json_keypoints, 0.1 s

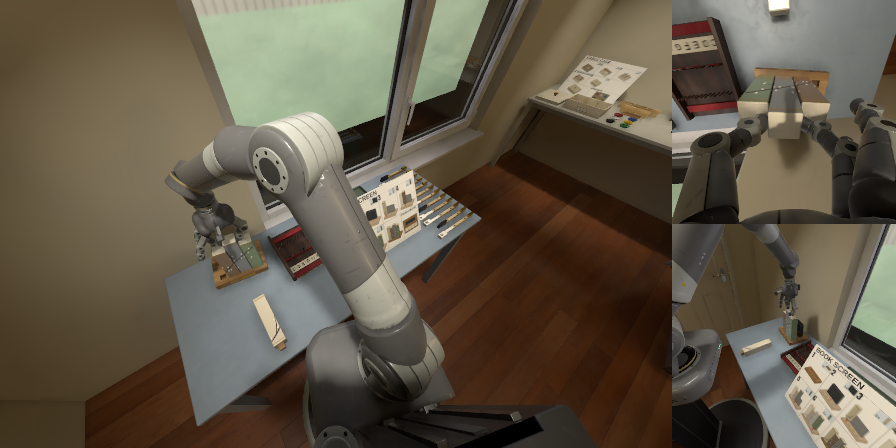R 543 389 232, 8 4 -100, -20 98 2, 35, tips 0 -31 175, 30 95 176, 0 28 177, -30 94 176. Base. Camera 14 138 873, 61 -16 -78, -25 -97 0
{"arm": {"points": [533.6, 384.0, 351.5, 548.4, 361.6, 231.4, 537.2, 415.5, 232.6], "thumb": [0.0, -30.8, 175.3], "index": [30.3, 94.5, 176.1], "middle": [0.0, 27.6, 177.4], "ring": [-30.3, 94.4, 176.3]}, "base": [0.0, 0.0, 0.000]}

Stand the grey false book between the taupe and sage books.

{"arm": {"points": [533.4, 383.2, 350.4, 546.7, 368.1, 230.4, 538.5, 407.5, 231.2], "thumb": [0.0, -19.8, 172.3], "index": [30.3, 94.6, 176.0], "middle": [0.0, 11.6, 172.4], "ring": [-30.3, 94.5, 176.2]}, "base": [0.1, 0.0, 0.000]}
